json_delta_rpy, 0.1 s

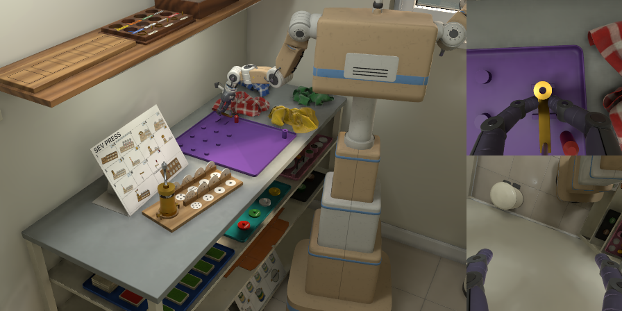R 361 -389 416, 0 0 -100, 0 100 0, 126, tips 0 -74 146, 0 74 147. L 269 675 58, 11 33 -94, 95 -31 0, 7, tips 0 11 145, 0 -12 146. Base. Camera -2026 86 1285, 83 19 -53, 22 -97 0

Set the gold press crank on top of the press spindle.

{"right": {"position": {"x": 2.1, "y": 0.1, "z": -0.5}, "rotation": {"roll": 0.0, "pitch": 0.2, "yaw": 0.0}}, "left": {"position": {"x": 1.5, "y": 0.2, "z": -0.6}, "rotation": {"roll": 0.0, "pitch": 0.2, "yaw": 0.0}, "grip": 0.00}, "base": {"forward": -11.4, "left": -0.7, "turn_left": 0.6}}
